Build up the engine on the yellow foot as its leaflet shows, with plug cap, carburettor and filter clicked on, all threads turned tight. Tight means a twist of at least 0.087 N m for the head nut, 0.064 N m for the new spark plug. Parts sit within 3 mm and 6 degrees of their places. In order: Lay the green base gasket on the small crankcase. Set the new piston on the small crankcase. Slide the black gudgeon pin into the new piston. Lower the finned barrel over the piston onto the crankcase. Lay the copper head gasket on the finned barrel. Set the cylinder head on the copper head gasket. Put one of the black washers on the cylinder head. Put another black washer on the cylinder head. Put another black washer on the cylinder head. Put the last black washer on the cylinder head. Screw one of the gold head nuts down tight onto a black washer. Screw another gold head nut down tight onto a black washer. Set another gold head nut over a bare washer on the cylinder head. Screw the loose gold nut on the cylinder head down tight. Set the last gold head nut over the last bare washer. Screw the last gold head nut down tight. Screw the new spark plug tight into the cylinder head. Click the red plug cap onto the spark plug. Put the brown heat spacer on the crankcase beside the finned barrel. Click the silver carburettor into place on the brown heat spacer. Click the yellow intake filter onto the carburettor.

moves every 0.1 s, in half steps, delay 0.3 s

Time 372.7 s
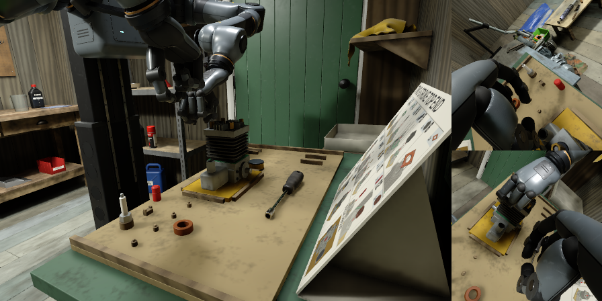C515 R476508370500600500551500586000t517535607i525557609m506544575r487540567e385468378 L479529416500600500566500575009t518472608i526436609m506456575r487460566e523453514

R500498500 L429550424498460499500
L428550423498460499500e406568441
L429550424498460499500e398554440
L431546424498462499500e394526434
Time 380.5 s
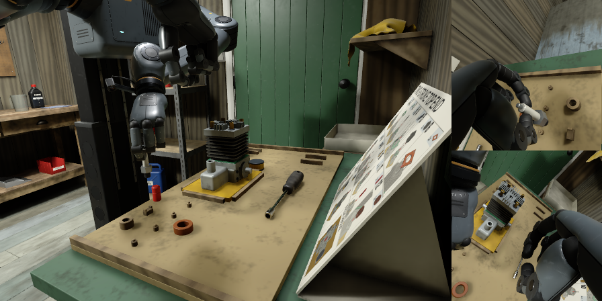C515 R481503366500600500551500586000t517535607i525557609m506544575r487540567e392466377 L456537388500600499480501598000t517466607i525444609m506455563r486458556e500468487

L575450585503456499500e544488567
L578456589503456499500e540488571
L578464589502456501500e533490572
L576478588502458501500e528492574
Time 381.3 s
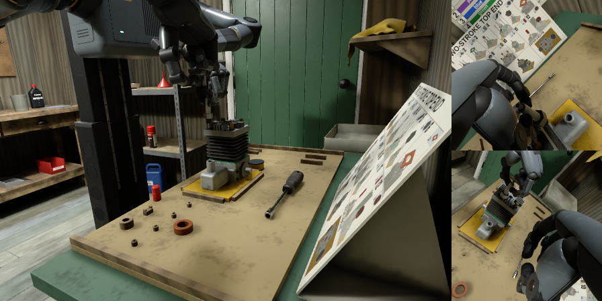C515 R481503367500600500551500586000t517535607i525557609m506544575r487540567e392466377 L489517425500600498425501566000t517466607i525444609m506455563r486458556e520464518

hold
L500502500
hold
hold
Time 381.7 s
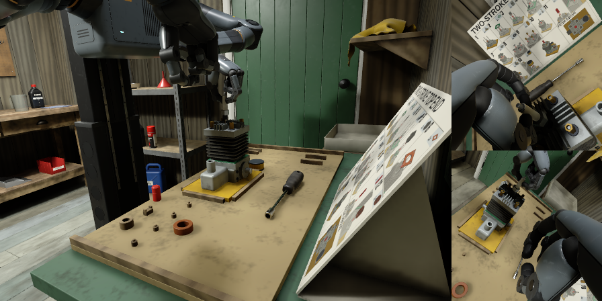C515 R482503367500600500551500586000t517535607i525557609m506544575r487540567e392466377 L497517434500600499416501554000t517466607i525444609m506455563r486458556e522464527

hold
Le493516506
Le478550514
Le462578520
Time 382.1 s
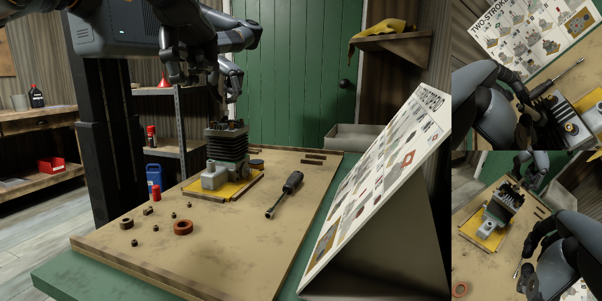C515 R481503366500600500551500586000t517535607i525557609m506544575r487540567e392466377 L497518434500600500415501553000t517466607i525444609m506455563r486458556e522464527

Le451586520
Le444582516
Le440578512
L498500499e432574509
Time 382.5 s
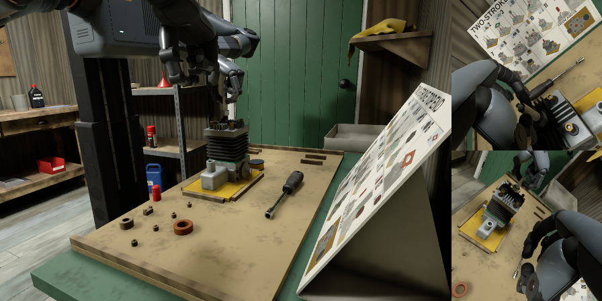C515 R481503366500600500551500586000t517535607i525557609m506544575r487540567e392466377 L497518434500600500416500554000t517466607i525444609m506455563r486458556e518473530

Le428568504
Le422564502
Le418558497
Le427546497
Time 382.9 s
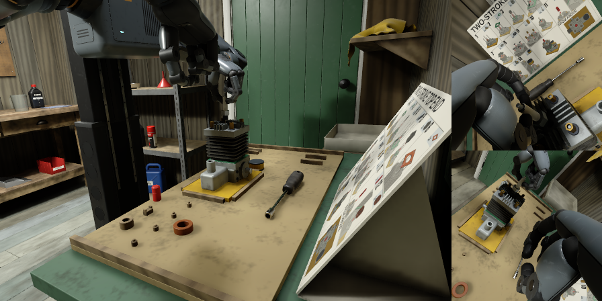C515 R481503367500600500551500586000t517535607i525557609m506544575r487540567e392466377 L497518434500600500416500553000t517466607i525444609m506455563r486458556e505490532

L499500502
Lt502494498i499508496
hold
hold
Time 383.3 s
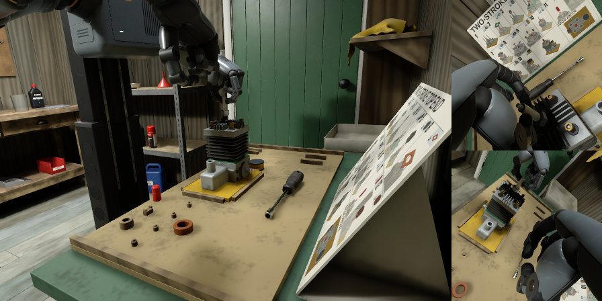C515 R481503367500600500551500586000t517535607i525557609m506544575r487540567e392466377 L497517434500600500415500553000t517466607i525444609m506455563r486458556e488502532

L500502500499502497500
L501504498496502494500
L503506499494500493500
L502510501
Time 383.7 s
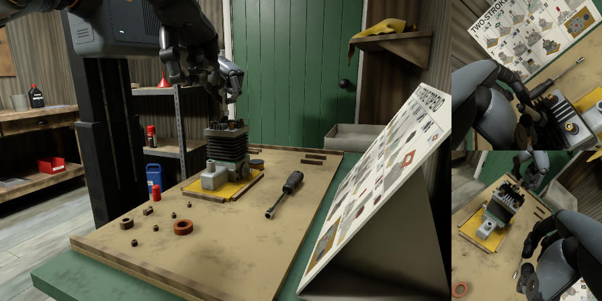C515 R482503367500600500551500586000t517535607i525557609m506544575r487540567e392466377 L498518434500600499415501553000t517466607i525444609m506455563r486458556e487503532

L502512501
L500512500
L500510500
L500510500
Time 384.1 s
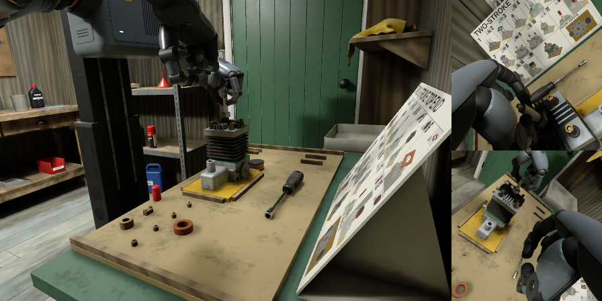C515 R481503367500600500551500586000t517535607i525557609m506544575r487540567e392466377 L498519434504600497416505554000t517467607i525444609m506455563r486458556e487503534

L500510500
L499512502
L499512502
L500510500
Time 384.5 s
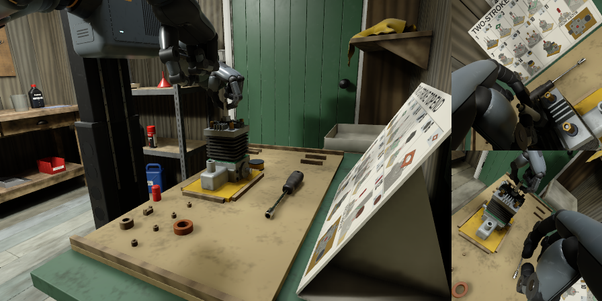C515 R481503366500600500551500586000t517535607i525557609m506544575r487540567e392466377 L498522434504600497416505554000t517467607i525444609m506455563r486458556e487503535

L500510500
hold
hold
hold
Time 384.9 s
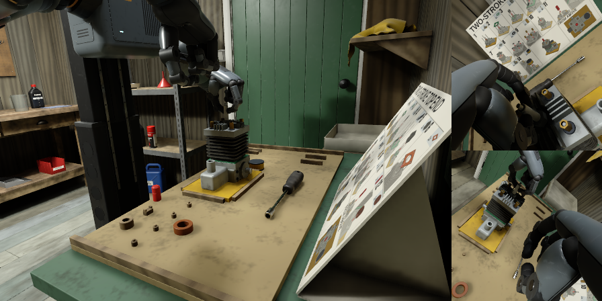C515 R481503367500600500551500586000t517535607i525557609m506544575r487540567e392466377 L498524434504600497416505554000t517467607i525444609m506455563r486458556e486503535

L499502497505548504500t503492497i500508494
L500502496507596508500t503491497
L499502497506616505500
L497500497501618503500
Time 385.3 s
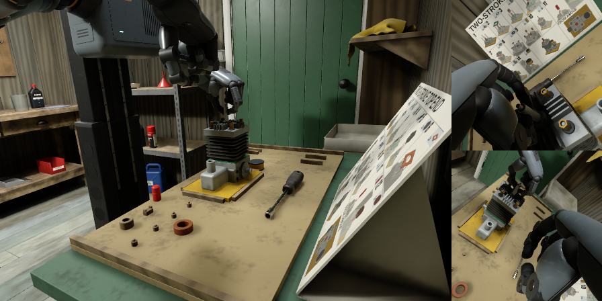C515 R481503366500600500551500586000t517535607i525557609m506544575r487540567e392466377 L498525434503600498423504564000t517467607i525445609m506455563r486458556e489502538

L497500497499616502500
L497500497500616500500
L496500498500616500500
L496500498499616502500e550438444
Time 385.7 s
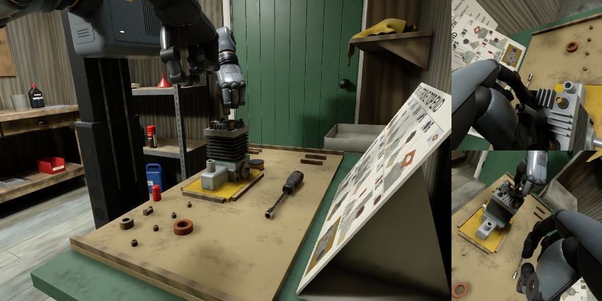C515 R482503367500600500551500586000t517535607i525557609m506544575r487540567e392466377 L498525433500600500488500599000t517466607i525444608m506455563r486458556e501493545

L496500500501616503500
L496500500502616501500
L496500500500618500500
L495500502500618500500t501494498i499507496
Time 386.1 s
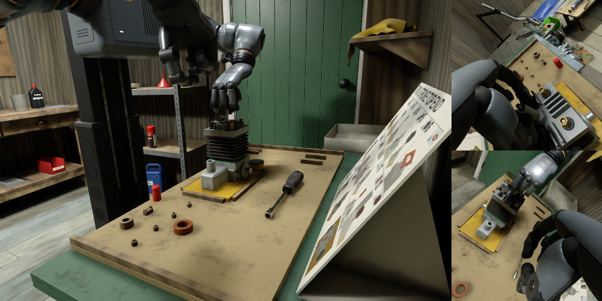C515 R481503366500600500551500586000t517535607i525557609m506544575r487540567e391466377 L497525432501600500575500566000t518466607i525443608m506455563r486458556e517475535

L497500503502618501500t501498499i500503499
L497500503502602501500t500501500i500499500
L499500502502518501500t500501500i500499500
L504498502501432498500t500502500i500498500
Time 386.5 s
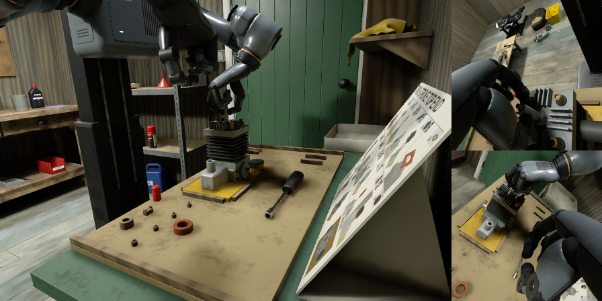C515 R481503366500600500551500586000t517535607i525557609m506544575r487540567e391466377 L496525432501600499600499496000t517466608i525443608m506455563r486458556e517470519

L507498503501388498500
L507498503498380499500e513526611
L505500502497378501500
L502498501497378501500
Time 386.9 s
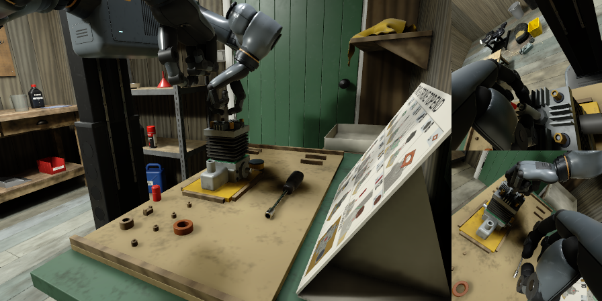C515 R481503366500600500551500586000t517535607i525557609m506544575r487540567e392466377 L496525432501600500600499500003t518468608i525441609m506455563r486458556e516469514

L500498500497380501500
L500498500497384501500i500501499e464548569
L501498503497384501500
L500498504498380499500i500499500m500500502r500501502
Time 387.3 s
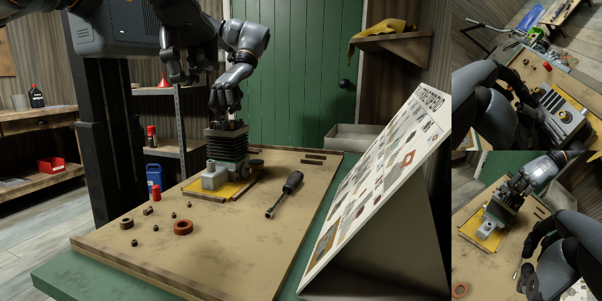C515 R481503367500600500551500586000t517535607i525557609m506544575r487540567e392466377 L498525433501600501554499584004t518469608i525440609m506455563r486458556e516476540

L498498504496378498500t500499500
L497498501497378497500t500497500i500499501m500501512r500502510
L497498501499380497500t500495500
L497498501499380497500t500495500
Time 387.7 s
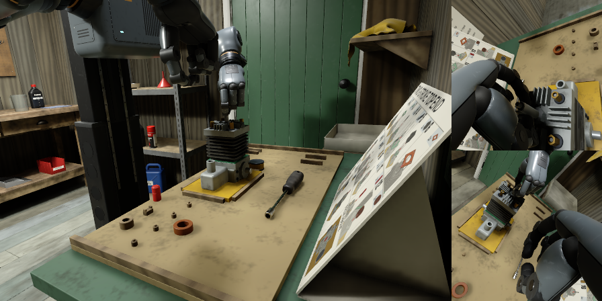C515 R482503367500600500551500586000t517535607i525557609m506544575r487540567e392466377 L498525434499600501482499598004t518469608i525440608m506455564r487458557e507487546

L497498501499378497500t500500499i500502499m500499501
L496498500499388497500t501497498i500504498m500500498r500500499
L497498497499466497500t502494496i500507496m500500497r500500497e482504472
L502498496499558497500t502492496i500507496m500500497
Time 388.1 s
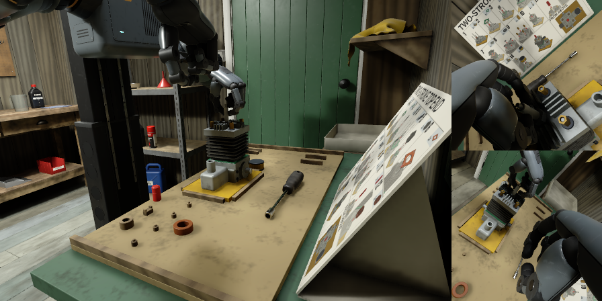C515 R481503367500600500551500586000t517535607i525557609m506544575r487540567e392466377 L498525435499600500408499538001t517466608i525440609m506456575r487460566e485504530

R503500503 L507498499500608500500m500500497r500500497
L505498498499620502500t502491497m500500497r500500497e580458585
L503498497497620501500m500500497r500500497
L502498496497620501500m500500497r500500497
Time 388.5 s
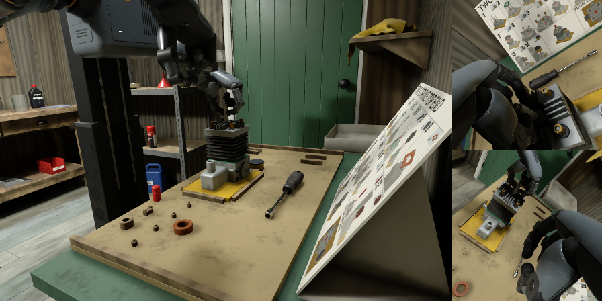C515 R481503366500600500551500586000t517535607i525557609m506544575r487540567e392466377 L497525434500600500411500546000t517466607i525442607m506456572r487460564e485504530

L502498495499620502500i500507497m500500497r500500497
L501498494499618502500
L500498496499616502500m500500497r500499498
L500500496499614502500
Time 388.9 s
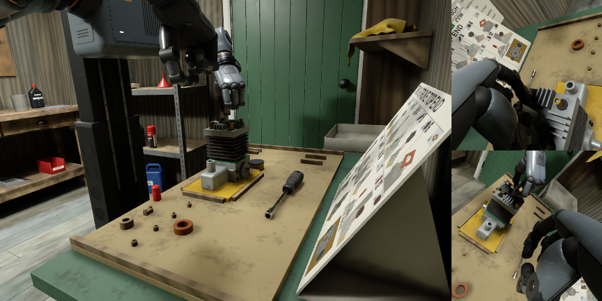C515 R481503367500600500551500586000t517535607i525557609m506544575r487540567e392466377 L497525433501600501481500598000t517465607i525442607m506456568r487460560e502493545

L498500495499616502500
L498500495499618502500t501492496m500499499r500499499e516468408
L495498496501620503500
L495498498501620503500t501493497i500506497
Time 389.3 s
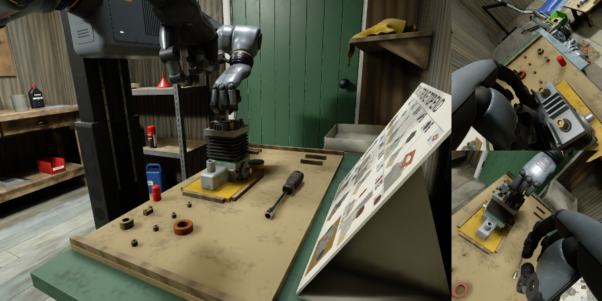C515 R481503367500600500551500586000t517535607i525557609m506544575r487540567e392466377 L497525433501600500562499579000t517465607i525442608m506456564r487459557e517475541

L495498498502620501500t500497499i500503499
L494498499500614500500t500501500i500499500m500501501r500501501
L496498498500540500500
L499498497502448501500t500501500i500499500
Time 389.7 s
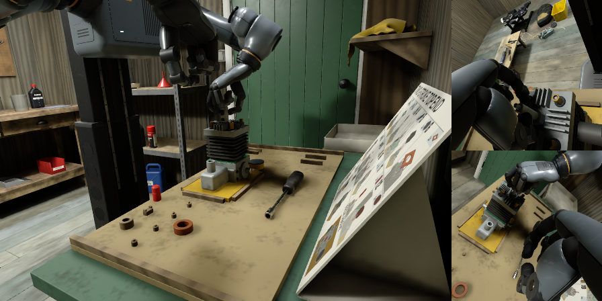C515 R482503367500600500551500586000t517535607i525557609m506544575r487540567e392466377 L497525433500600499600500491000t517465607i525442608m506455564r487458557e517468514

L504498502500394500500e522520591
L506498505500380500500
L505500504500380500500
L502500501498380499500
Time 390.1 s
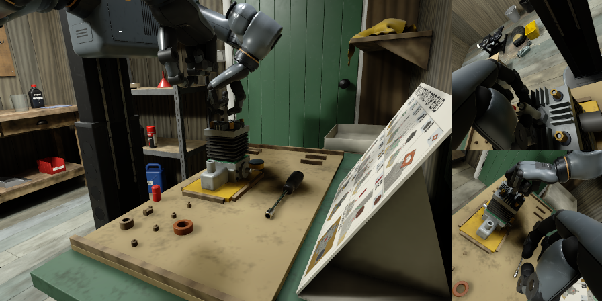C515 R481503366500600500551500586000t517535607i525557609m506544575r487540567e391466377 L496525432500600500600500496002t517467607i525441608m506456565r487459557e517468512

L500498500498384499500
L500498500497388501500i500501499
L501500503497388501500e453564553
L498500504497384501500
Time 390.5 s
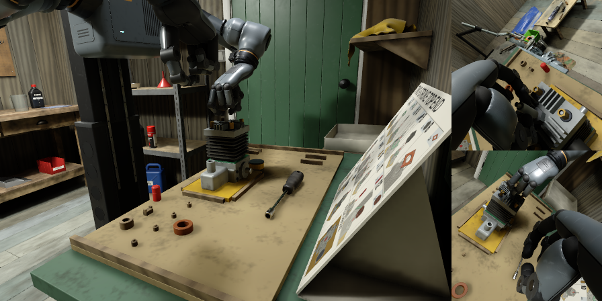C515 R482503367500600500551500586000t517535607i525557609m506544575r487540567e392466377 L498525433501600501566498575002t517467607i525440608m506456565r487459558e519472535

L498498504496380498500
L499498502497380497500i500498501m500500502r500500502
L497498501499378497500t500495500m500500510r500501509
L497500501501378498500t500501500
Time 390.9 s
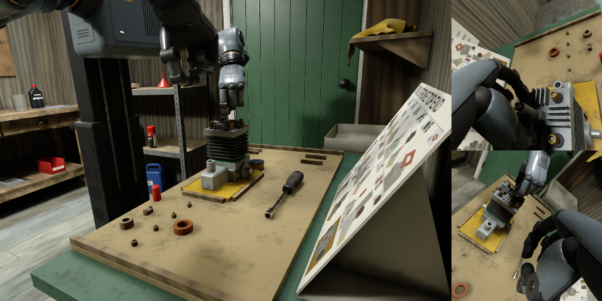C515 R482503367500600500551500586000t517535607i525557609m506544575r487540567e392466377 L498525433499600501488499599002t517467607i525441607m506456565r487459558e510484546

L497500501501380498500t501497498i500503499m500500506r500500505e425546409
L496500500501380498500t502494497i500506498m500500498r500499498
L496498498502440496500t502491496i499508496r500500497
L498498495502534496500m500500497r500500497
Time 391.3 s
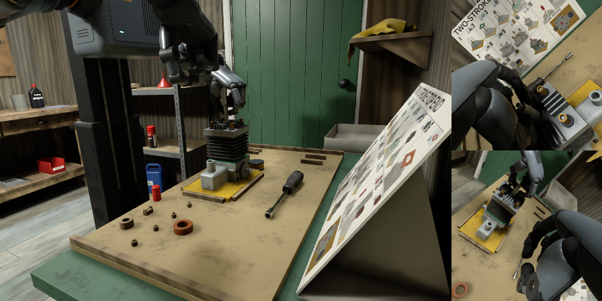C515 R481503367500600500551500586000t517535607i525557609m506544575r487540567e392466377 L498525434499600499410499544002t517466607i525440608m506456574r487460566e489502532

L504498495501598498500t503492496i500506497m500500497r500500497e570470578
L504498495498618499500t503492497m500500497
L502498496497590501500m500500497r500500497
L502498496499542502500m500500497
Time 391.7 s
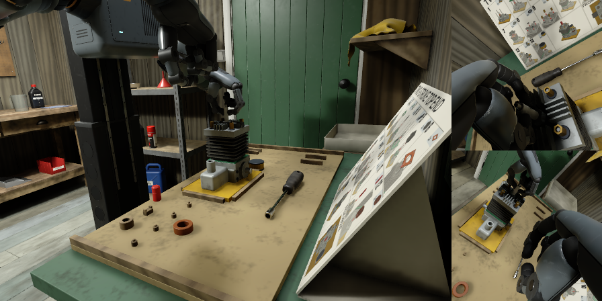C515 R481503367500600500551500586000t517535607i525557609m506544575r487540567e392466377 L498525434500600500413500550000t516465607i525442607m506456570r487459562e491501534

L499498497500512500500t502491496i500507497m500500497r500499497
hold
Lm500499498
L500498496500530500500r500499499
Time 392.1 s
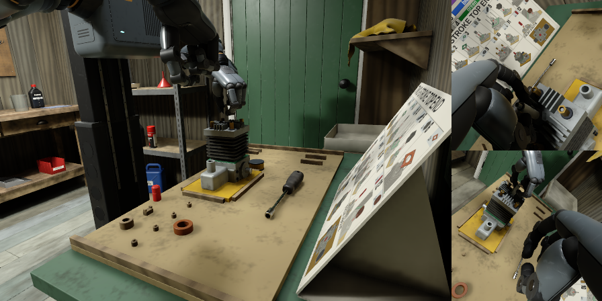C515 R482503367500600500551500586000t517535607i525557609m506544575r487540567e392466377 L498525434500600500440500580000t516465607i525442608m506456566r487459559e498496542

L499500493500578500500t502493497i499506497m500499498e555450529
L499500493500610500500t502494497i499505498r500499499
L498500495501618503500t503493497i500505497
L498500495501616503500t503492497i500506497
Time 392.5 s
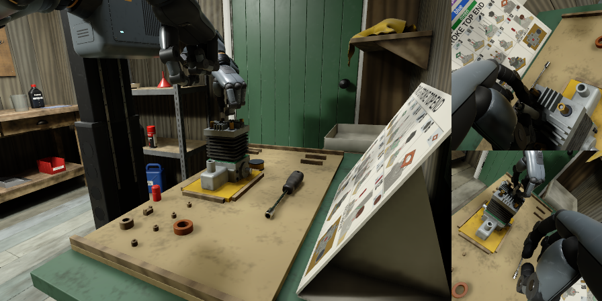C515 R481503367500600500551500586000t517535607i525557609m506544575r487540567e392466377 L498525434501600500464500593000t516464607i525443608m506455564r487458557e503491545

L497500497499612502500t503491496i500507496e552426458
L495498498499612502500
L495498498499616502500
L495498498499618502500
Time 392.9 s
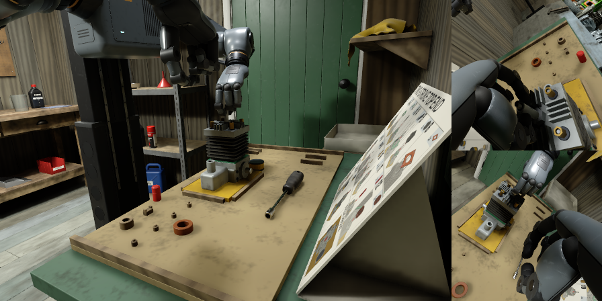C515 R482503367500600500551500586000t517535607i525557609m506544575r487540567e392466377 L498526433501600501537499593000t516464607i525442608m506455563r486457556e515477544

L494498499500620500500
L493498501500620500500t501495498i499504498
L493498501502622501500t500499500i500501500
L495498502502576501500t500501500i500499500
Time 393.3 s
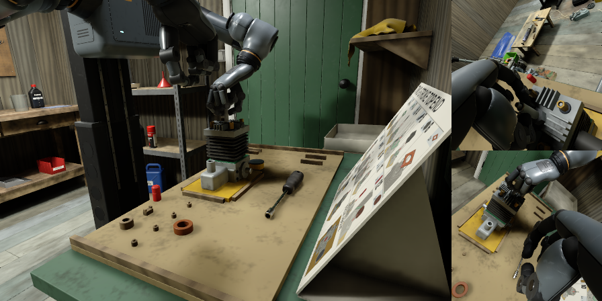C515 R482503367500600500551500586000t517535607i525557609m506544575r487540567e391466377 L497526432500600499594500533000t516464607i525442608m506455563r486457556e520468528

L499498502503482499500t500502500i500498500
L504498502501410498500
L507498503501384498500e523516607
L506500505500380500500
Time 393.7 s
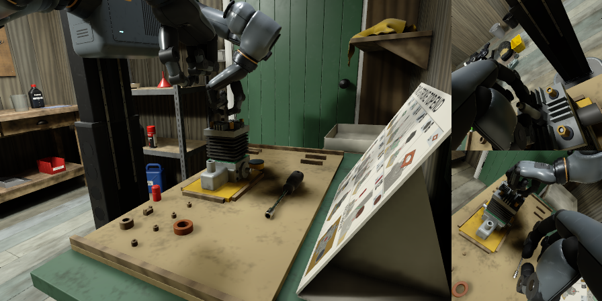C515 R481503366500600500551500586000t517535607i525557609m506544575r487540567e391466377 L496525432500600499595500470001t516465608i525441608m506455563r486457556e516465508

L505500502500382500500
L502500501498386499500i500501500
L500500500497390501500
L499500502497392501500e468548565
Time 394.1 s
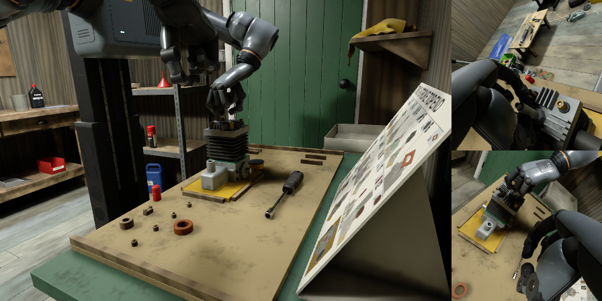C515 R482503367500600500551500586000t517535607i525557609m506544575r487540567e392466377 L498525433501600501580499560002t516466607i525440608m506455563r486457556e520469532

L500498504498392499500
L500498504496388498500
L499498502496382498500
L497498501498380499500t501498500i500499501m500501511r500503510
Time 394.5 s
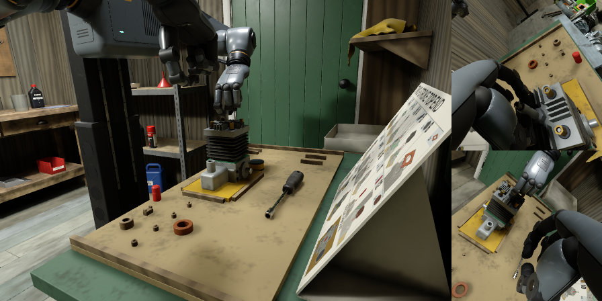C515 R482503367500600500551500586000t517535607i525557609m506544575r487540567e392466377 L498525433500600501513499599002t516467607i525441608m506455563r486457556e515478545

L499500502499380497500t501495500m500501512
L499500502499378497500t502499500i500501500
L497500501499378497500t502496498i500504498m500500501r500499501e422550405
L496500500501388498500t502493496i499507496m500500497r500500497
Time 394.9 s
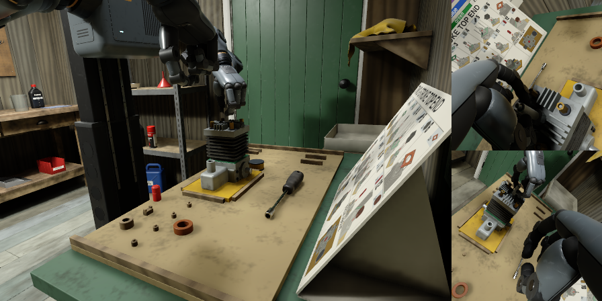C515 R481503367500600500551500586000t517535607i525557609m506544575r487540567e392466377 L498525434499600500442499581001t516466608i525440609m506457569r487460562e503491543

L497498497502466496500t502492496i499507497r500500497
L501498494501558498500t503491496m500500497r500500497e544480544
L504498495500608500500m500500497r500500497
L504498495498620499500i499507496m500500497
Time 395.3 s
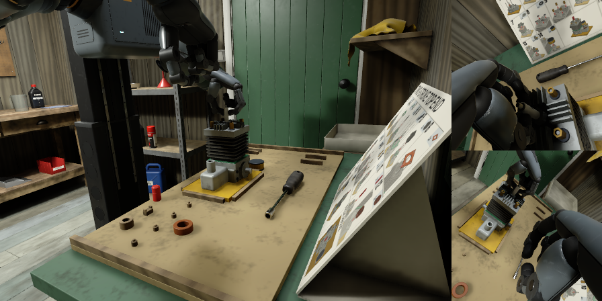C515 R481503366500600500551500586000t517535607i525557609m506544575r487540567e392466377 L497525434500600500402500520000t515464607i525443608m506456572r487460563e487502526

L501498494498622499500m500500497r500500497e576434574
L499500493500620500500
L499500493499618502500m500500497r500499498
L496498494499616502500
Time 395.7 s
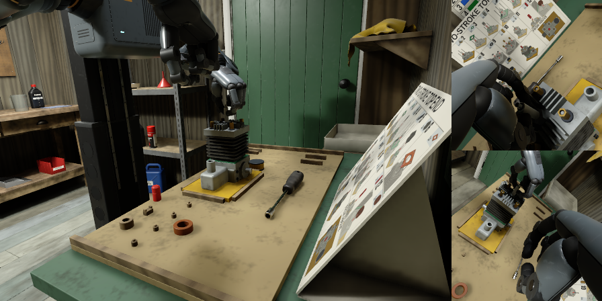C515 R482503367500600500551500586000t517535607i525557609m506544575r487540567e392466377 L498525434500600500440500580000t516464607i525442608m506456568r487460561e499496539

L495498496499610502500
L495498496499604502500m500499498r500499499
L495498498499606502500e527454437
L495498498499610502500
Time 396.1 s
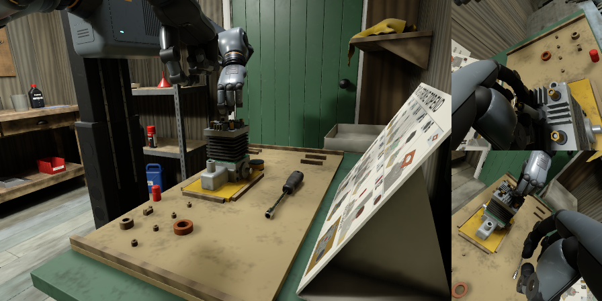C515 R482503367500600500551500586000t517535607i525557609m506544575r487540567e392466377 L498526433501600501522499598000t516464607i525443608m506456565r487459558e514478545

L494498499499614502500r500499499
L494498499500616500500
L493498501500620500500t502495498i500504498
L494498504500620500500t500499500i500501500r500501501
